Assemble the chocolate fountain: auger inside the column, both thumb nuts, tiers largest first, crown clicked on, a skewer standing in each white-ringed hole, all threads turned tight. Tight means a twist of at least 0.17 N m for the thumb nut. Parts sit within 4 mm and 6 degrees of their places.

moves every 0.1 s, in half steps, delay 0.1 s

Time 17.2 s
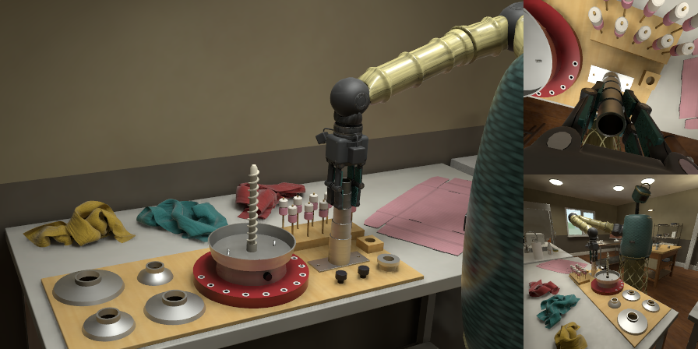C519 R551632605500600500589500546032e656540654

R485430494e501478494
R475412487e487468493
R466404485
R462402484
R461404482
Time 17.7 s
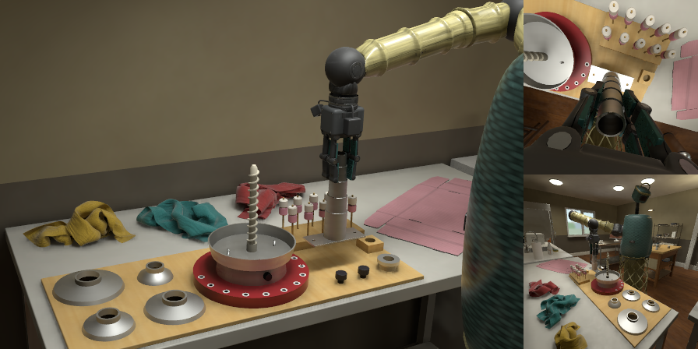C519 R545610602501600500589500546032e652530651

R461404482
R460406480
R458406482
R457408480
R457408480
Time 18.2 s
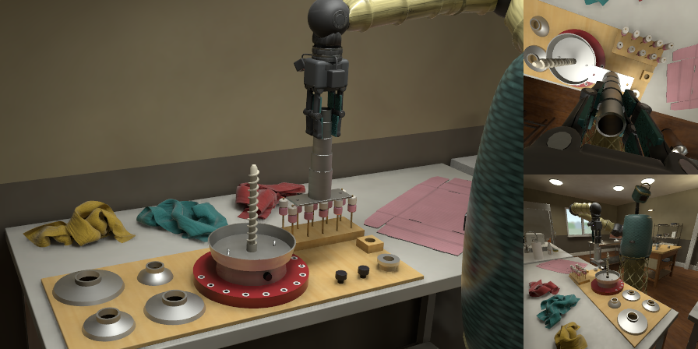C519 R535584597501600500589499546032e643516646

R456408478e461460479
R451410479
R439428473
R426448466
R417472460
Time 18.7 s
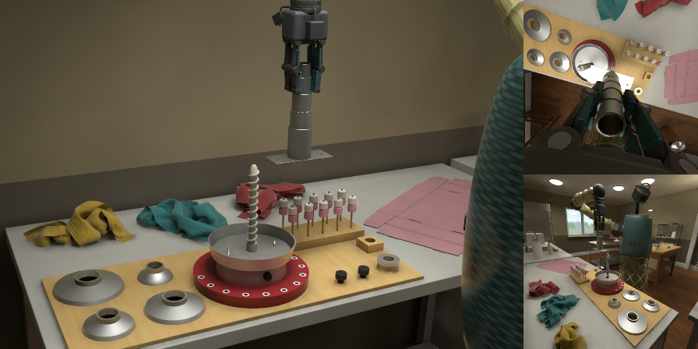C519 R521562590501600500589500546032e628505638

R417488460
R429498466
R445502474
R468508484500500503500
R484510492
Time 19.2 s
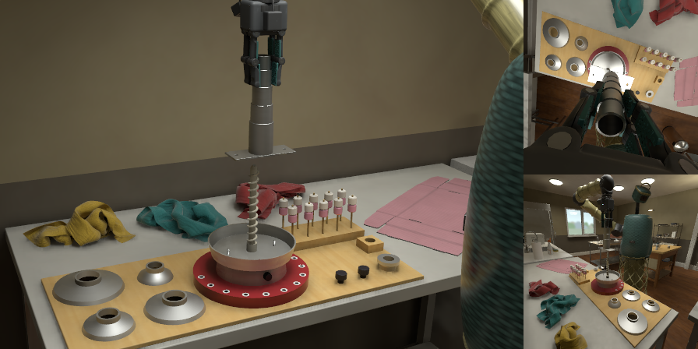C519 R502560581501600500589499546032e610501631

R496506498
hold
hold
hold
hold
R502498499
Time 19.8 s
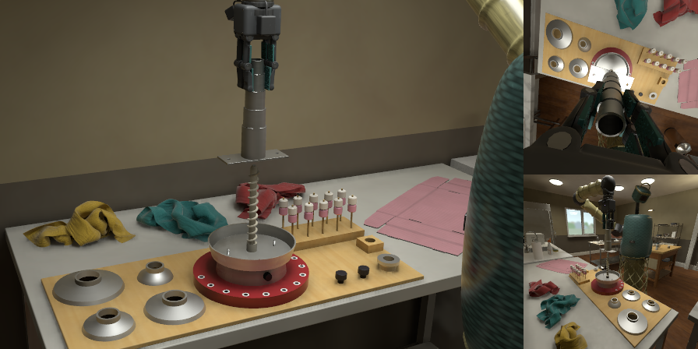C519 R501561580500600500589500546032e610502631

hold
R502498499
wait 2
R502516499
R502538496502500499500
R502564496
R500580497
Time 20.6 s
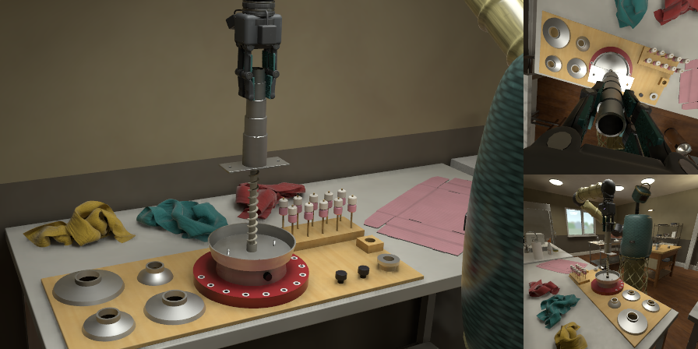C519 R501570580500600501589500546032e609504633

R500590500
R500594500
R502592499
R502590496
R500576497
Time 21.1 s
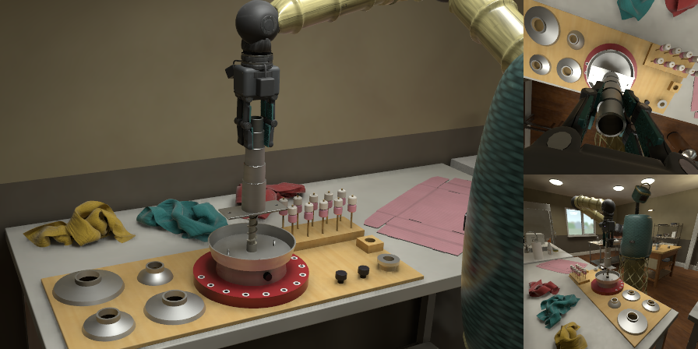C519 R501596580500600500589500546032e604514636

R502564499
R502548499
R500532500
R500522500
R500516497
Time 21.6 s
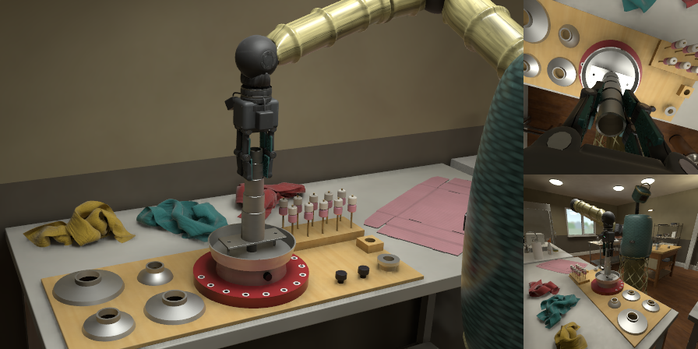C519 R501609580500600500589500546032e601519638

R500512497
R502510499
hold
R500500500
hold
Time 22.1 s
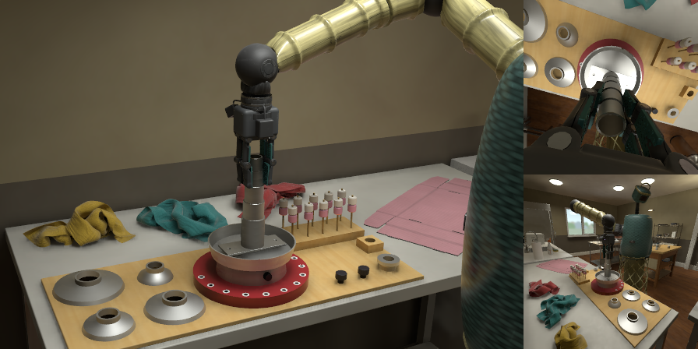C519 R501612580500600500589500546032e601520638

hold
R500506497
R502516499500500500517
R500512500
hold
hold
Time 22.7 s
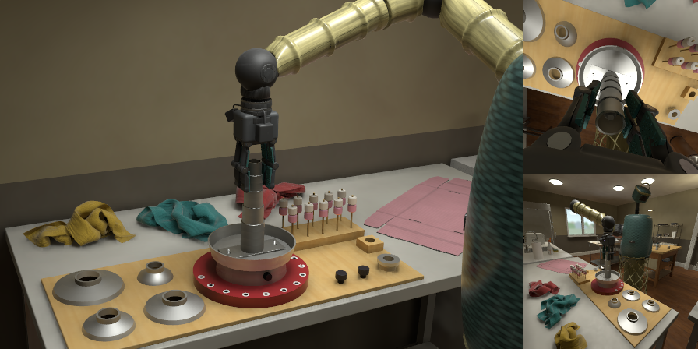C519 R501614581500600500589500546050e600521638

R500496497
R499480498
R500456500
R503430500
R510412503500500500495
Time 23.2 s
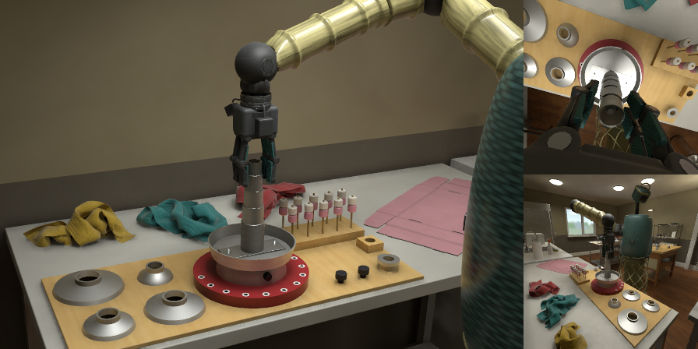C519 R501607580500600500589500546050e602517638

R532416509
R558432516
R583466520
R595498518
R593532512
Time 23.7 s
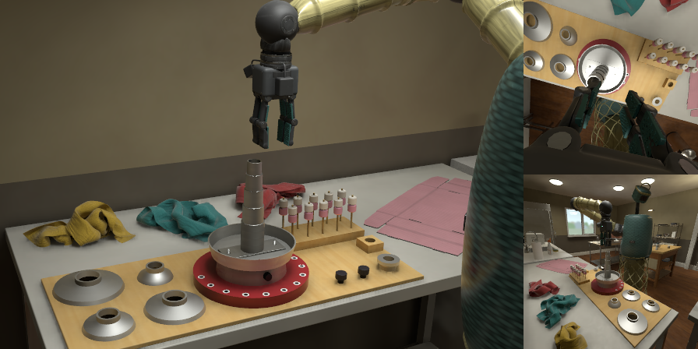C519 R515591584500600500589500546045e622513642

R582556505
R571574501
R563582500
R560584500
R559584498
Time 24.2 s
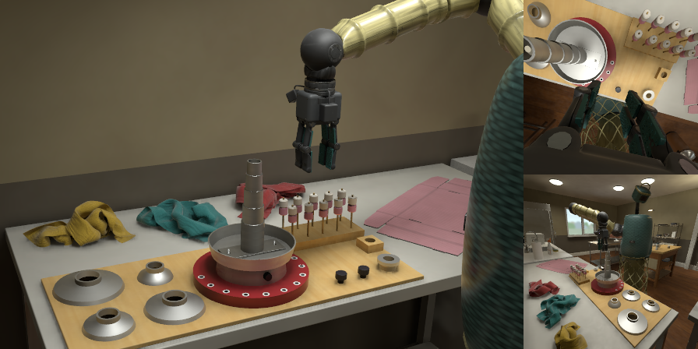C519 R536609586500600500589500546045e636523648

R560584497
R559584498e535548519
R559584498e531550517
R559584498e528550514
R556580500
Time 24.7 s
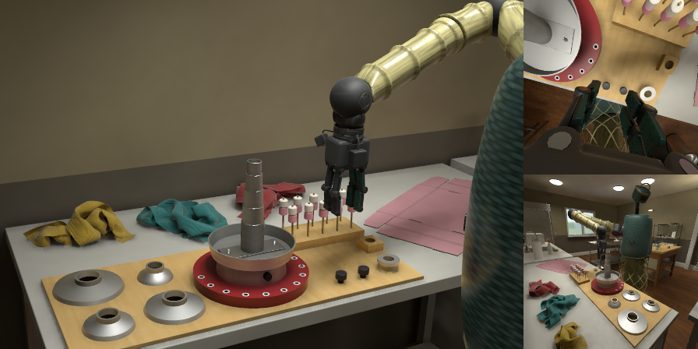C519 R552633586500600500589500546045e645536653

R551576501
R540566500
R527554499
R514540499
R504526499
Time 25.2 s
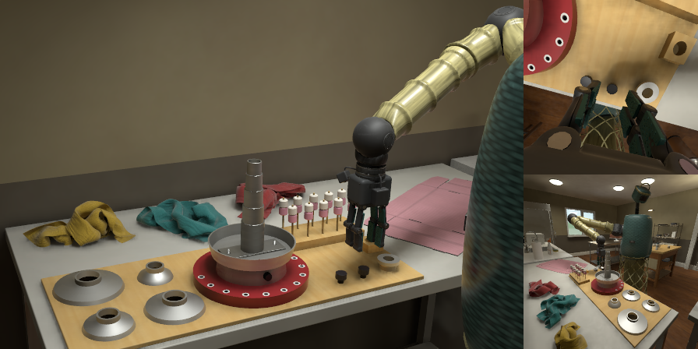C519 R563651587500600500589500546045e649545655

R500512497
R499502498
hold
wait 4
R499500498
hold
